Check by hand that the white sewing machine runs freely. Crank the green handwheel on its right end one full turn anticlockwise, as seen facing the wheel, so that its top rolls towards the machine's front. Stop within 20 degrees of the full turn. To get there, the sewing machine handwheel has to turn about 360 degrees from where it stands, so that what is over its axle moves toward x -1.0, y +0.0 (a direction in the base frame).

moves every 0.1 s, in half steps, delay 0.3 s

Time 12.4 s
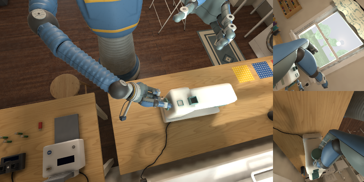C569 R551679301596520482491587548042t526528698i526621700m511570619r481564606e409610368 L565586346458495409409501542153t526517696i537333699m507332700r478331694e629549488

R496500499479496494500m500500495r500501495
R496504499459492489500m500500495r500501496
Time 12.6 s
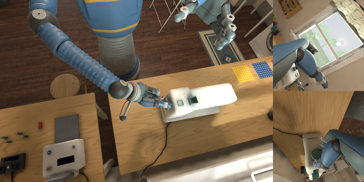C569 R551680301596520482491587548040t526528698i526620700m511569615r481565602e409610368 L565586346458495409409501542153t526517696i537333699m507332700r478331694e629549488

R494506498438490486500m500500495r500501496
R495508497422488482500m500500495r500501496
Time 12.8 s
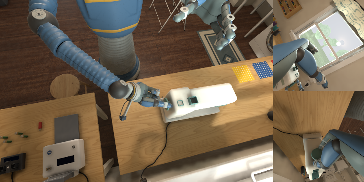C569 R551680301596520482491588547040t526528698i526620700m511569612r481565599e409610368 L565586346458495409409501542153t526517696i537333699m507332700r478331694e629549488

R495506497414488482500m500500495r500501496
R495506495409488483500
